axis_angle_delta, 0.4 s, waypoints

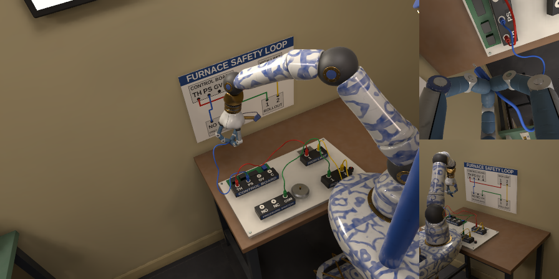R 503 345 231, 3 19 -98, -63 76 12, 1, tips 0 -7 130, 9 4 133, -8 3 133. Base. Camera -289 593 947, 76 -16 -63, -35 -92 -19

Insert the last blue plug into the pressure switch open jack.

position: -13.9 0.9 -3.0; rotation: 0.70 0.62 -0.36 29.5; thumb: 0.0 1.0 -0.7; index: -1.8 -0.9 -1.5; middle: 1.9 -0.9 -1.6
base: 0.0 0.0 0.0
